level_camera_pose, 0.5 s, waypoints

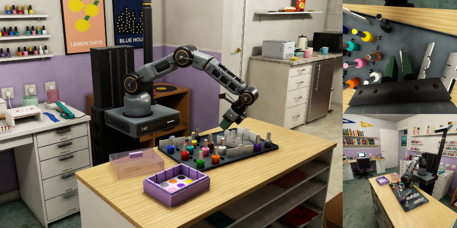R 244 521 1488, -48 82 31, 55 0 83, 14. Base. Camera 622, 0 30 95, 100 0 0
R561630622452582531555500583014 B500500500

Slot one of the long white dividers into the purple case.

R568631618456585529556501583014
